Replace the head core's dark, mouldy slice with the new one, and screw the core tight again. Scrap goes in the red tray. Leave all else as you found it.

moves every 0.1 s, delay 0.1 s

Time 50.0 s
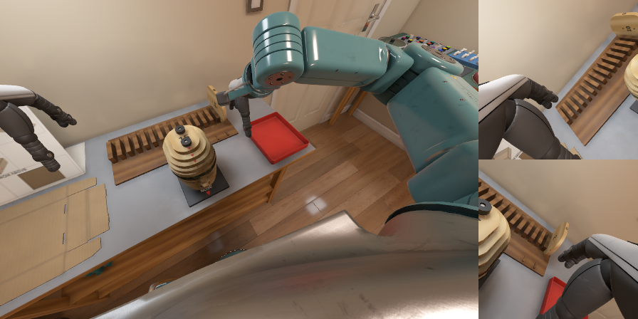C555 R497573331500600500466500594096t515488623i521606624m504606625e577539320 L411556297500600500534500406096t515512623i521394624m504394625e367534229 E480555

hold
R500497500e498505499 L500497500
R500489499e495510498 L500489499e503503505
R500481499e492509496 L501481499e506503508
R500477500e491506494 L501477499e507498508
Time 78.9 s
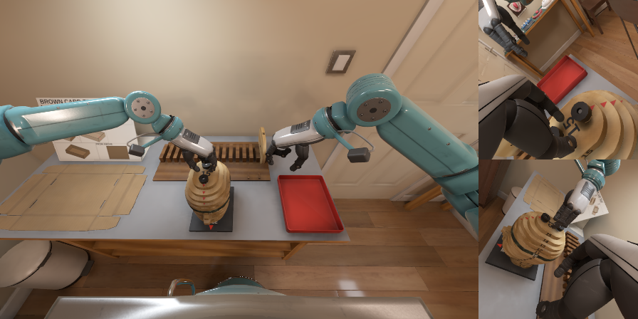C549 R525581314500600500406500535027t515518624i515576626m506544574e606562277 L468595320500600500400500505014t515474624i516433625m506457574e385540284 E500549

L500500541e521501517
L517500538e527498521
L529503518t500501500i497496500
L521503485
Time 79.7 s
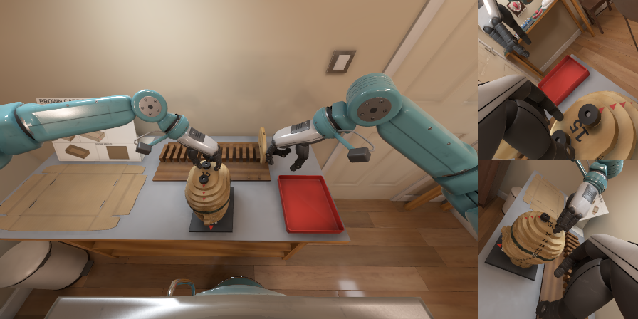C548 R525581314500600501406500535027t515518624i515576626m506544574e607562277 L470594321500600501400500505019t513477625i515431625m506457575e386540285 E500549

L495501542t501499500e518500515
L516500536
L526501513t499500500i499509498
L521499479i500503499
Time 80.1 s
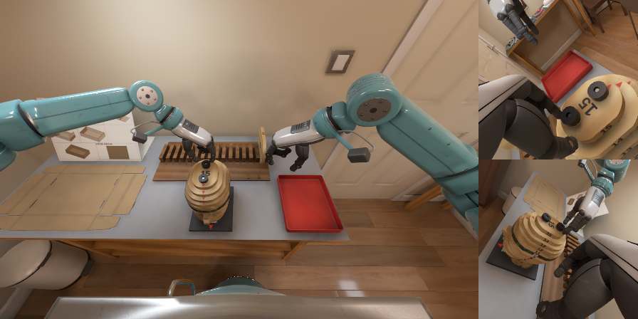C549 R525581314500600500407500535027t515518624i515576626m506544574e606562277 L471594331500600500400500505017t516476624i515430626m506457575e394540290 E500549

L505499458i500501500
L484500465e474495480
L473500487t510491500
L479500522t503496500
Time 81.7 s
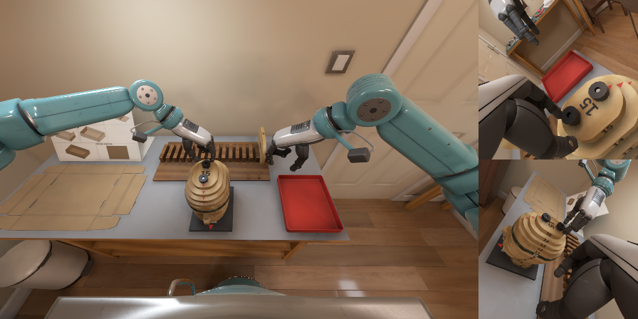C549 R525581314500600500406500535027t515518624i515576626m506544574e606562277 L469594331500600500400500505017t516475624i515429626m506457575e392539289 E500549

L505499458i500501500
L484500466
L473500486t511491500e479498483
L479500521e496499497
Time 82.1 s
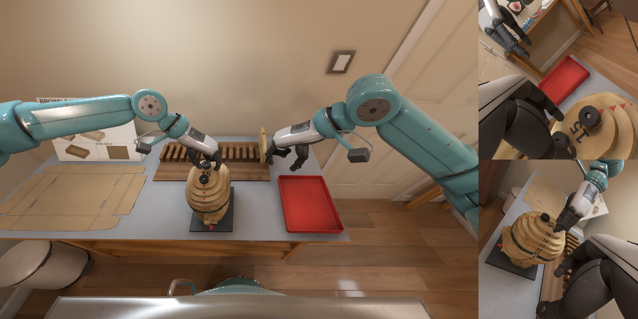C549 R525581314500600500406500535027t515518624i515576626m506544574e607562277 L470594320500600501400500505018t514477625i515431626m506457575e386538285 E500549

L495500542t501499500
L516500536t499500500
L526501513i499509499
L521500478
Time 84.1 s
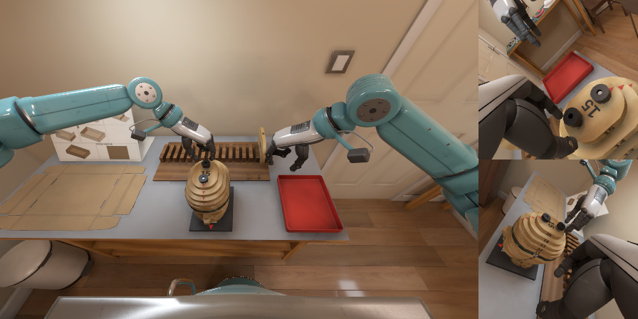C549 R525582314500600500406500535027t515518624i515576626m506544574e606562277 L471593331501600499400501505017t516475625i515430626m506457575e394538290 E500549

L505498458i500501500
L484499465
L473500486t511491500
L479500521t504496499
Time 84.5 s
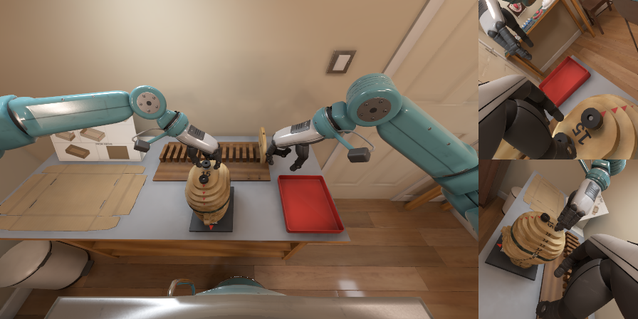C548 R525581314500600500406500535027t515518624i515576626m506544574e607562277 L470592320500600501400500505018t514477625i515431626m506457575e386537285 E500549

L494501542t500499500e517502514
L507501534t499500500
L511503512i499509499
L510503489i500503500
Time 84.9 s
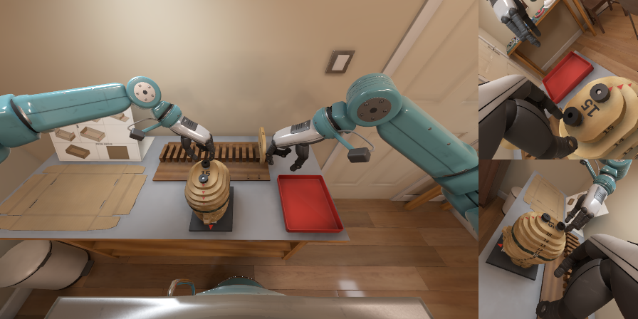C549 R525581314500600500406500535027t515518624i515576626m506544574e606562277 L469593331500600500400500505017t515475625i515430626m506457575e392537289 E500549

L504502480i500501500
L500502487
L500502496
hold
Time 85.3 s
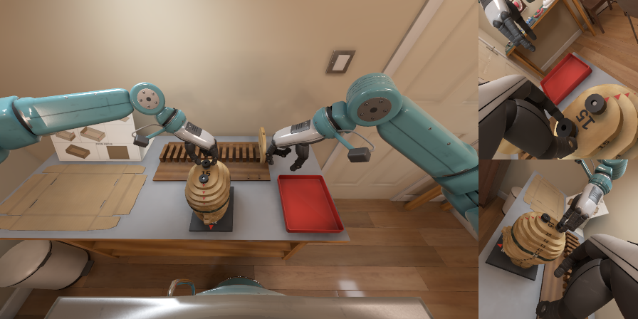C548 R525581314500600501406500535027t515518624i515576626m506544574e606562277 L471593326500600500400500505016t515475625i515432626m506457575e390537288 E500549

hold
Lt500497500i500504500
Lt500495500i500505500
Lt500498500i500502500
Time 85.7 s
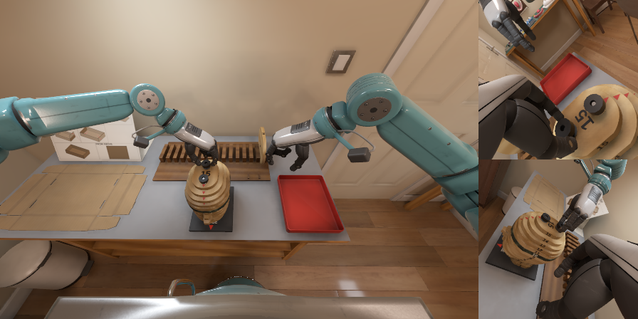C549 R525581314500600500406500535027t515518624i515576626m506544574e606562277 L471594326500600500400500505014t515474625i515433626m506457575e390537288 E500549

Lt500493498i501507498m500500498
Lt501487497i502513496m500500497
Lt501484496i502516495m500500497
L500500500500497500500m500500497
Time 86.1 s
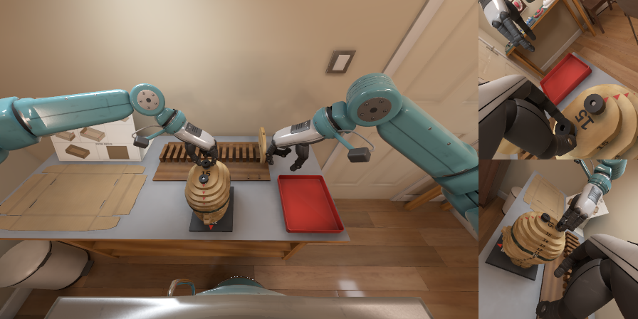C549 R525581314500600500406500535027t515518624i515576626m506544574e606562277 L471594326500600500400500505011t516472624i515435625m506456572e390537288 E500549

L500500500500483500500t501484495i502516495m500500497
L499500500500468501500m500500497e489479490
L499499500500462500500m500500497
L500500500500462500500
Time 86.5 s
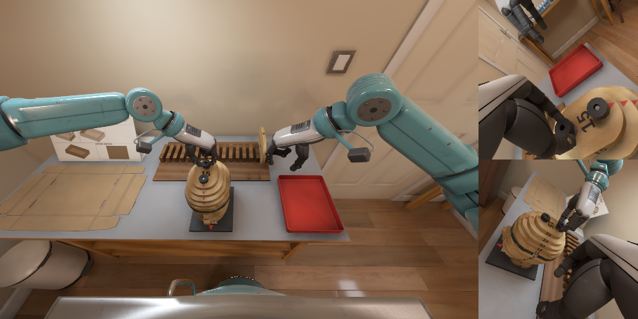C549 R525581314500600500406500535027t515518624i515576626m506544574e606562277 L471594326499600500402499481010t516471624i515435625m506456569e388534285 E500549

L500500499500464500500m500500497e496495496
L500500499500462500500
L499500500500458500500m500500497
L500500500500455500500
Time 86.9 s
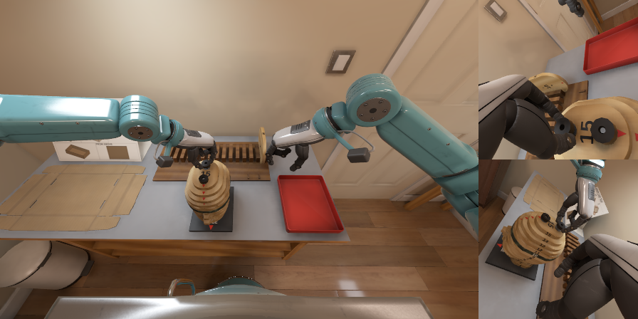C549 R525582314500600500406500535027t515518624i515576626m506544574e606562277 L471594326499600500431499428010t516470624i515435625m506456566e387530285 E500549

L500500500500451500500t500486496m500499498
L500500500501448500500
L500499500501446500500e542502526
L500499500500450500500
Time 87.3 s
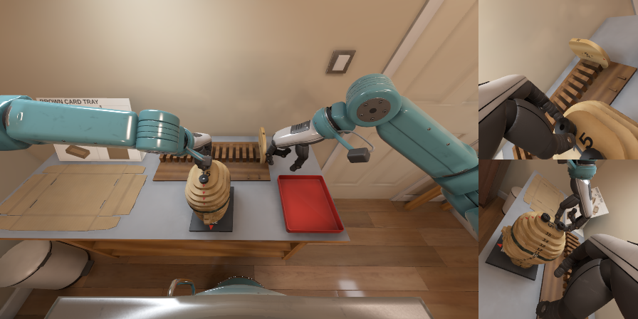C549 R525582314500600500406500535027t515518624i515576626m506544574e606562277 L471594326500600500485500401010t516470624i515435625m506455563e395532291 E500549

L500498500500468501500
L500497500500487501500
L499497500
hold
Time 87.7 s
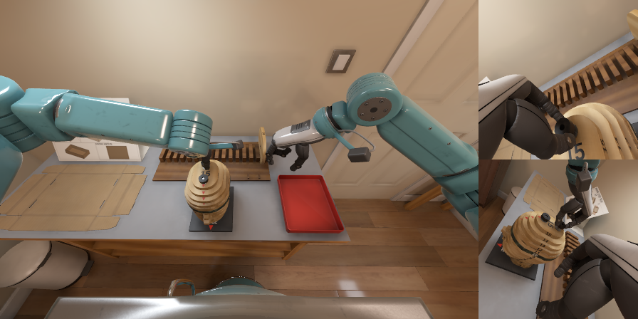C549 R525581314500600500406500535027t515518624i515576626m506544574e606562277 L471593326500600500534500406011t516471624i515435625m506455563e407532297 E500549

hold
hold
Rt500501500i500499500 L498489499500502500500
Rt500511498i501489498m500500499 L493481498500505500500
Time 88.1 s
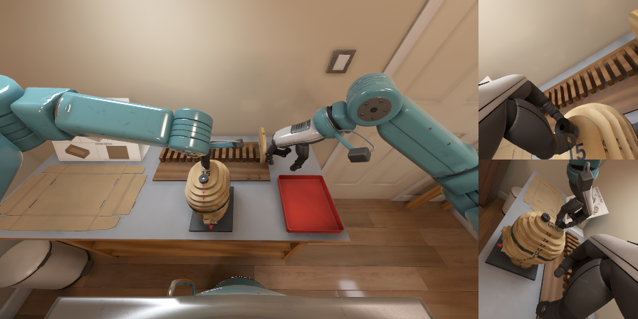C549 R525581314500600500406500535027t515518624i515576626m506544574e606562277 L471592326500600500533500406011t516471624i515435625m506455563e406531297 E500549

Rt500502500i500497500m500500501 L482485495500513500500
Rt500506499i500493499m500500499 L471496492500522500500e452496472
Rt501517496i502483495m500500497 L461502489500529500500e441500458
R498500500t500499500i500502500m500500501 L457503487500532499500
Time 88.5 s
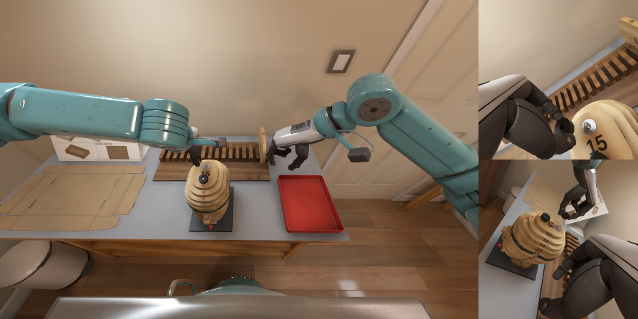C549 R525581314500600500406499535016t516525623i516568625m506543574e606562277 L462587323500600500510500401011t516471624i515435625m506455563e388529285 E500549

R491501499i499508502m500500502 L456504486499533500500
R481502499m500500502 L455507486499534500500
R472502499 L456514487499535500500
R465503499t500499501 L459522489500533500500
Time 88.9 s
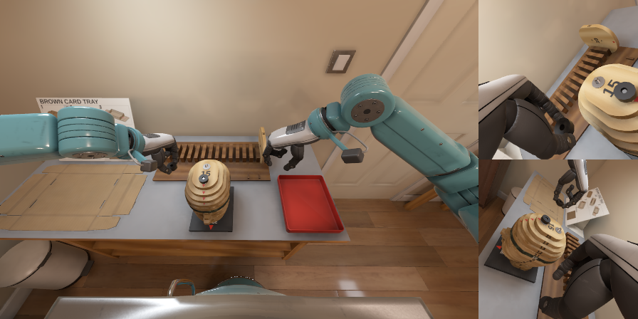C549 R521582314500600500406500535019t515523624i516571625m506543574e604563279 L445589318500600499468499405011t516471624i515435625m506455563e370533265 E500549

R460503499 L468535492501528500500
R457504499 L479546495501523500500
R455504499 L489554498500516500500e501509503
R454504499 L496556499500511500500e505509514
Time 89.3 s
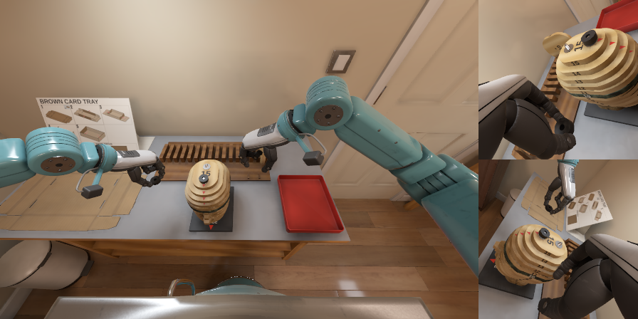C549 R502583313500600500406500535020t515522625i515571626m506543574e586565290 L431606315500600500431500428011t515471624i515435625m506455563e364539250 E500549

R454504499 L499556500500509500500e507511519
R455504499 L500556500500508501500e509515521
R456504499 L500553500500507501500e511516522
R458506498 L500549500500507500500e512515522
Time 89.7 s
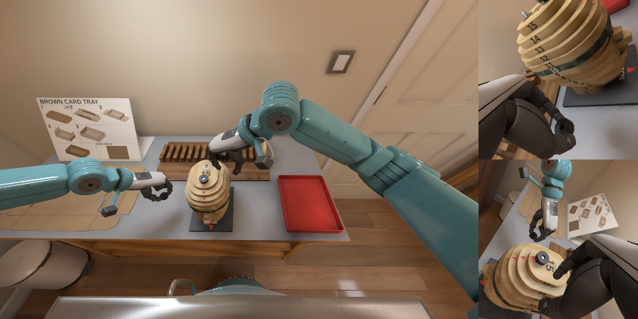C549 R483585313500600500406500535020t515522625i515571626m506543574e569565295 L431630315500600499422500438011t515471624i515435625m506455563e368546259 E500549

R468512498 L500541500501505500500
R479519499 L500534500501504500500
R490521500 L500525500e506516505
R497518500 L500518500
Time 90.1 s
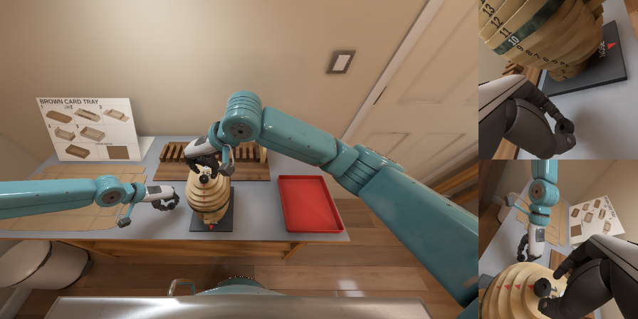C549 R471591313500600500406500535020t515522625i515571626m506543574e561568295 L431647315500600500417500444011t515471624i515435625m506455563e372552265 E500549

R500511500 L500510500
hold
hold
hold
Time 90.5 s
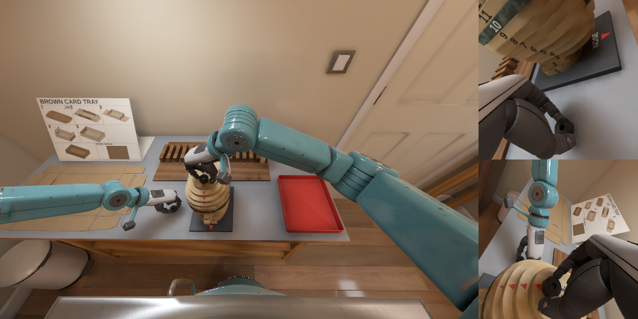C549 R471595313500600500406500535020t515522625i515571626m506543574e561570295 L431651315500600500417500444011t515471624i515435625m506455563e372554266 E500549

R503499510t500502500i500497500 Lt499489497i502513496
R507499518t500506499i500494499m500500499 Lt500496499i501504499
R513500513t500502500i500498500m500501500 Lt500501500i500499500
R515500498m500501500 Li500499500
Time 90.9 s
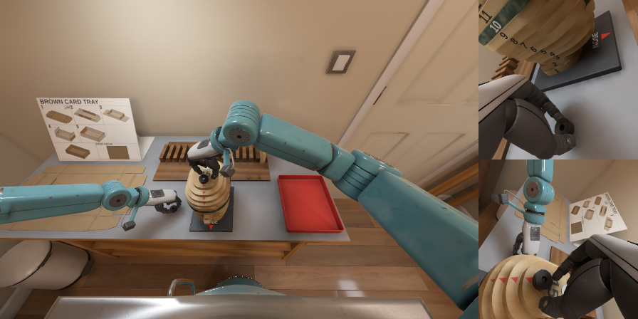C549 R473595317500600500406500535015t515526624i516568625m506544574e564569295 L431651315500600500417500443012t515472624i515434625m506455563e372554265 E500549

R504500475m500500501 Lt500502500i500498500
R488500461 Lt500502500i500498500
R471500471 Lt500506500i500495500m500500502
R466501491i502491499 Lt500509500i500492500m500501505
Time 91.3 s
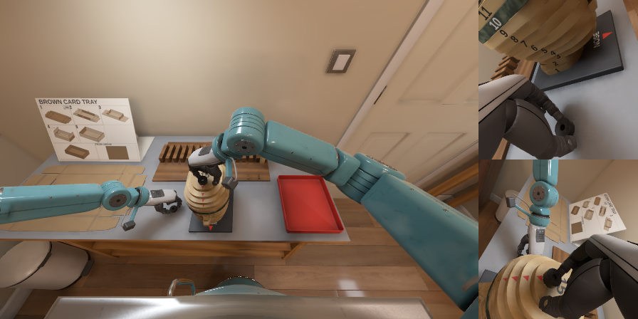C549 R470595307500600500407499536018t515525625i515573626m506544575e561571294 L431651314500600500417500443017t515475624i515430626m506455564e372554265 E500549

R485499525 Li500494500m500502507
R509501541i500499500 Lm500501507
R528500529 Lm500500505
R534500508501500500500t489504500 L500499501m500499503
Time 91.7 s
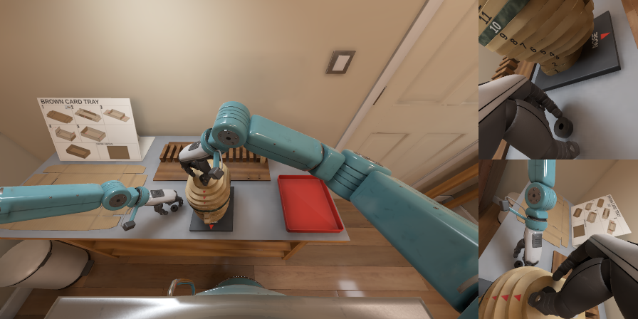C548 R471595318500600500407500536021t523520625i515569626m506544575e561569296 L431650315500600500418500443026t515482624i515425626m506457572e372554266 E500549

R515501477t490506499 L500490501m500500502
R492500460t497502500 L499478499
R473499471 L498468499m500500501
R468500493i502488499 L498461499500501500500
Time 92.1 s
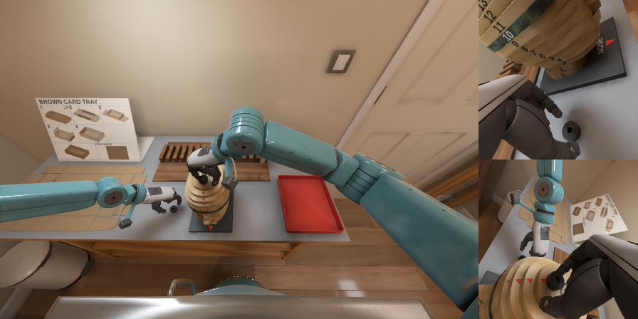C549 R470595307500600500406500535018t515525625i515572626m506544575e561571294 L430642315500600500418500443027t515482624i515424626m506457574e370550262 E500549

R486499527i500496499 L495454500500503500500
R509501541 L491451501499505500500
R527500528e524495502 L488449500499506500500
R532500507t488508498i500501500 L487450501499507500500
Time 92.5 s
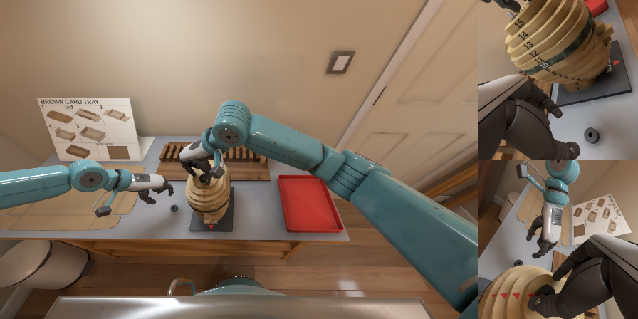C548 R471594318500600500406500535020t519521626i515568625m506544575e561568296 L427622315500600500414500449027t515482624i515424626m506457574e365543254 E500549

R514501475t495505498 L486450502500508499500
R492500459t499501499 L486449500500508499500
R473500471 L485450499500507500500
R469500496i502489499 L486452499499506500500e497488493
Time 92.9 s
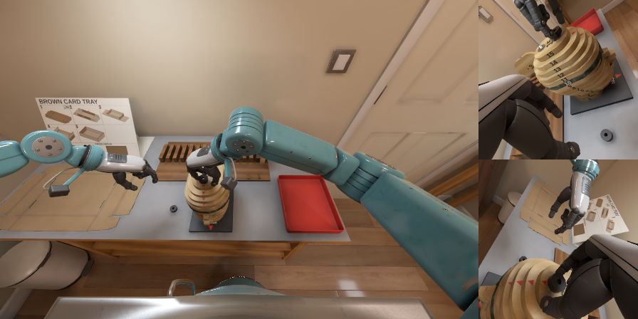C549 R471594307500600500406500535019t515526624i514575626m506543575e564570294 L422603315500600500410501457027t515482624i515424626m506457574e363540247 E500549

R486499528 L488458500499506500500
R509500542i500499500 L491464501500505500500
R528500528 L493472501500504500500
R533501507t486507500 L494479502499503500500
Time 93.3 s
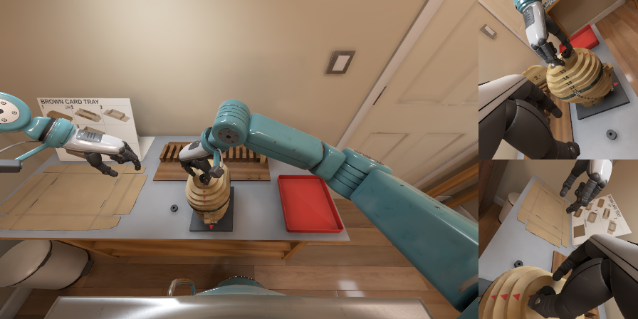C548 R471594318500600500406500535021t519521625i515569625m506543575e561568296 L416584315500600501406501465027t515482624i515424626m506457574e362536245 E500549

R514502476 L496489502
R492500459t499501500
R473499471 L500499499
R469500496i502489499
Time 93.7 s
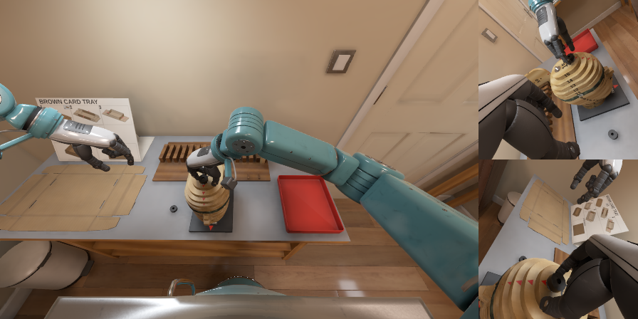C549 R470594307500600500406500535018t514525624i515572626m506543575e561571294 L415581315500600500406500467027t515482624i515424626m506457574e362535245 E500549

R486500528
R509500541i500499500
R527499528
R532500507t488508499
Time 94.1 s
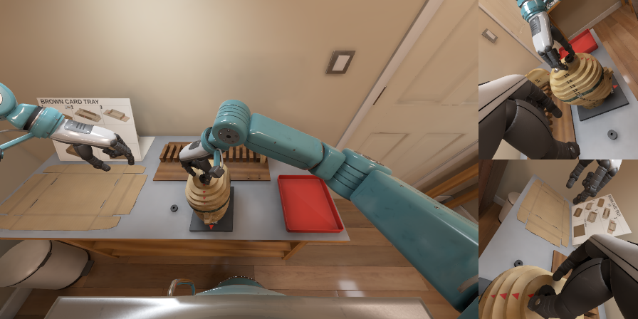C548 R469594317500600500406500535024t523517625i515568625m506543575e558569296 L416581315500600500406500467027t515482624i515424626m506457574e362535246 E500549

R514502475t495505499
R492500459t499502500
R474499471
R469500495t501500500i502489499
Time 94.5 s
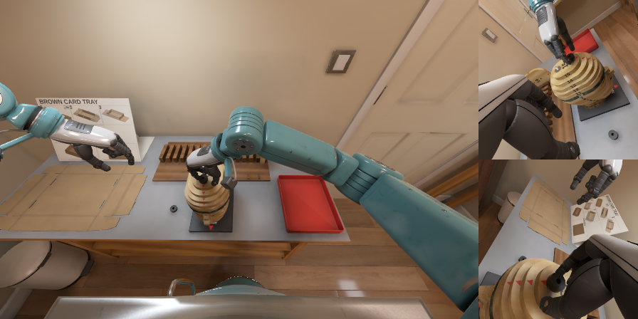C549 R470594307500600500406500535017t514525624i515571626m506543575e561571294 L416581315500600500406500467027t515482624i515424626m506457574e362535245 E500549

R486499527 L500500500
R508500541i500499500
R527498528
R533496507e531498499
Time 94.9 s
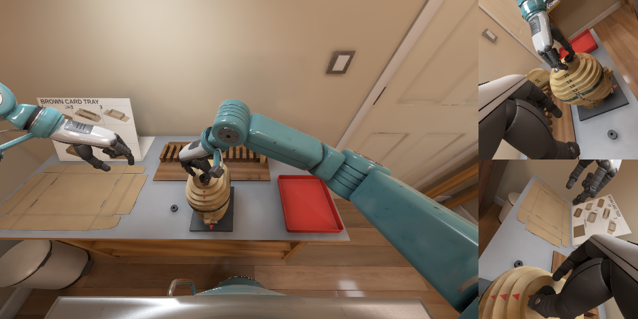C548 R471594318500600500406500535021t520520625i515568625m506543575e560569296 L415581315500600500406500467027t515482624i515424626m506457574e362535246 E500549

R514498476t494505499
R492498459t498501500
R473500471
R469501495i502489498
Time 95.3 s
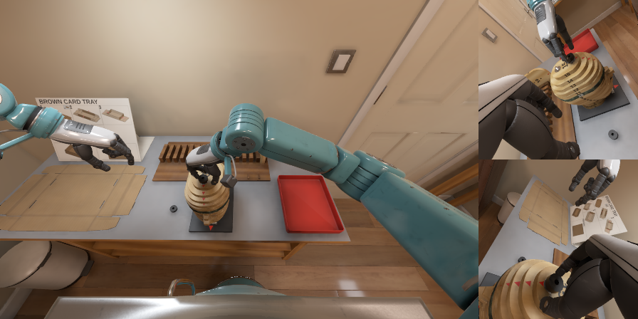C549 R470593307500600500406500535018t514525624i515571626m506543575e561570295 L415581315500600500406500467027t515482624i515424626m506457574e362535245 E500549

R486500527t501500500i501497499
R509500541
R527500528i500501501
R533500507t487508499
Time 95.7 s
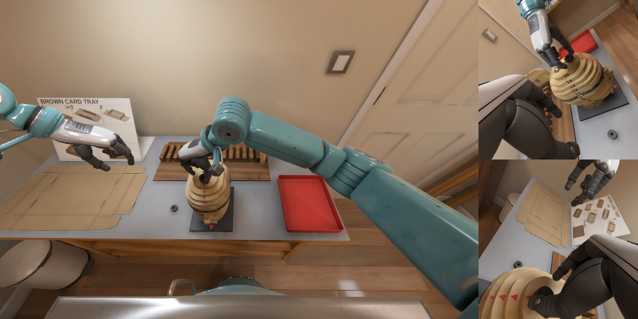C548 R471593318500600500406500535021t520520625i516569625m506543575e560567296 L415581315500600500406500467027t515482624i515424626m506457574e362535246 E500549

R514501475t494505499
R492500459t499502500
R473500471
R469500496t501500500i502488498
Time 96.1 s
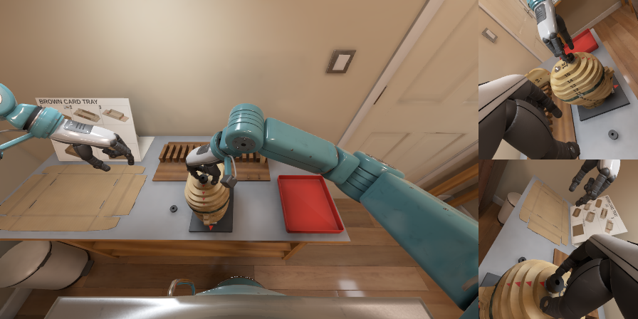C549 R470593307500600500406500535017t515525624i515572626m506543575e561570295 L415581315500600500406500467027t515482624i515424626m506457574e362535245 E500549

R486499528i500496499
R507501542i500499500
R519500529t495501500
R520503511t488505500
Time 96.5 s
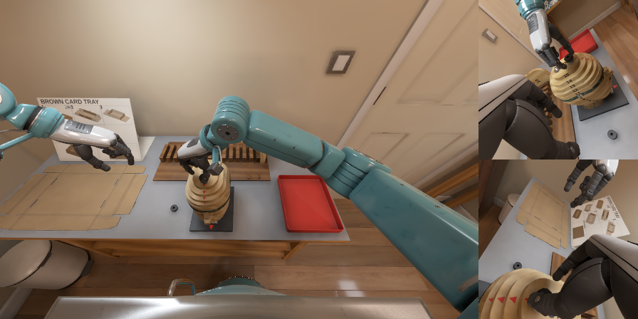C548 R469592318500600500406500535022t524519625i515569626m506543575e559567297 L415581315500600500406500467027t515482624i515424626m506457574e362535246 E500549

R508506491t489507499
R498504481t497502500
R496502485
hold
